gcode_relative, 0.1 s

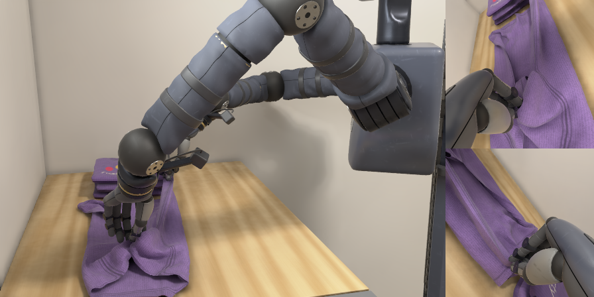R 553 128 874, 17 7 -98, 62 76 16, 0, tips 14 42 124, 22 50 126, 3 50 125, -13 47 121, -27 49 109. L 462 462 849, 2 -2 -100, -68 73 -2, 0, tips 8 -62 114, 22 -47 124, 4 -74 126, -12 -80 122, -27 -83 109. Base. Camera 39 1234 1226, 31 -92 -23, -95 -32 -2

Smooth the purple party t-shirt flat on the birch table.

T1 G91 G1 X4.2 Y2.8 Z-1.1 A-0.3 B-0.5 C0.5 S0.4
T2 G91 G1 X0.0 Y0.6 Z0.1
